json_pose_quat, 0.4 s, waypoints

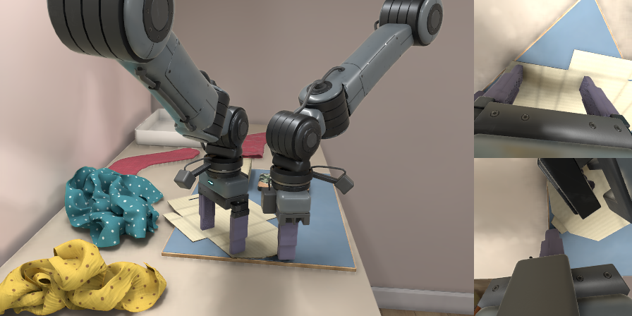R 41 22 25, -1 0 -100, 77 -64 -1, 0. L 165 60 22, 0 0 -100, 99 -17 0, 94. Base. Camera -377 559 422, 67 -66 -32, -69 -72 3
{"right": {"position": [0.041, 0.022, 0.025], "rotation": [0.004, -0.905, -0.426, 0.006], "gripper": 0.000}, "left": {"position": [0.165, 0.060, 0.022], "rotation": [0.001, -0.765, -0.644, -0.001], "gripper": 0.094}, "base": [0.000, 0.000, 0.000]}

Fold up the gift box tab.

{"right": {"position": [0.051, 0.021, 0.029], "rotation": [0.001, -0.905, -0.426, 0.002]}, "left": {"position": [0.165, 0.060, 0.015], "rotation": [0.000, -0.764, -0.645, -0.001]}, "base": [0.001, 0.000, 0.001]}
